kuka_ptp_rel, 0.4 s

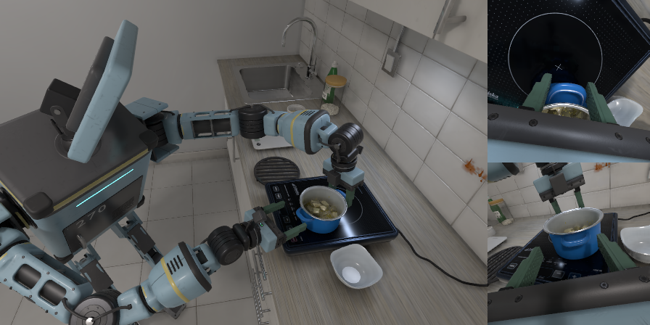R joints 92 -5 -67 72 -122 20 0, 586 266 131, 38 92 -11, 92 -38 0, 83. L joints 123 41 -82 49 -96 93 76, 668 433 110, 15 0 -99, 91 -38 14, 52. Torso joints 403. Camera 778 -220 753, -45 62 -64, 81 59 0

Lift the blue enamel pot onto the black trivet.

L: GRIP(42.1)
